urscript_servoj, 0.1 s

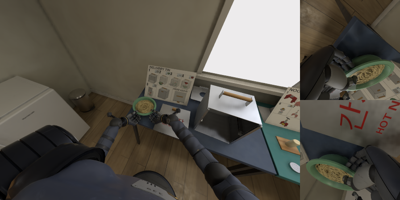R joints 34 -4 -59 59 49 -38 150, 543 210 76, 36 93 -9, -3 -8 -100, 20, tips 15 29 124, 21 64 125, 4 65 125, -12 65 121, -28 67 109. L joints -18 10 13 106 34 -47 152, 481 319 74, 98 -19 -8, 8 -2 100, 21, tips 15 -29 124, 21 -65 126, 4 -65 125, -12 -66 122, -28 -67 109. Torso joints 784. Base. Head 25 48. Camera 121 33 733, 60 28 -75, 43 -90 0
servoj([0.5903, -0.0654, -1.0227, 1.0337, 0.8548, -0.6614, 2.6108]) # right
rq_move(201) # right
set_thumb([0.015, 0.029, 0.124]) # right
set_index([0.021, 0.064, 0.125]) # right
set_middle([0.004, 0.065, 0.125]) # right
set_ring([-0.012, 0.065, 0.121]) # right
set_little([-0.028, 0.067, 0.109]) # right
servoj([-0.3068, 0.1754, 0.2200, 1.8562, 0.5920, -0.8116, 2.6476]) # left
rq_move(199) # left
set_thumb([0.015, -0.029, 0.124]) # left
set_index([0.021, -0.065, 0.126]) # left
set_middle([0.004, -0.065, 0.125]) # left
set_ring([-0.012, -0.066, 0.122]) # left
set_little([-0.028, -0.067, 0.109]) # left
set_torso([0.784])
set_base([0.000, 0.000, 0.0000])
set_head([0.4412, 0.8435])

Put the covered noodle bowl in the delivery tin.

servoj([0.6031, -0.0707, -1.0366, 1.0201, 0.8643, -0.6561, 2.6167]) # right
rq_move(200) # right
set_little([-0.028, 0.068, 0.109]) # right
servoj([-0.2942, 0.1725, 0.2164, 1.8503, 0.5821, -0.8182, 2.6525]) # left
rq_move(198) # left
set_thumb([0.015, -0.028, 0.124]) # left
set_middle([0.004, -0.064, 0.124]) # left
set_base([0.000, 0.000, 0.0004])
set_head([0.4397, 0.8435])
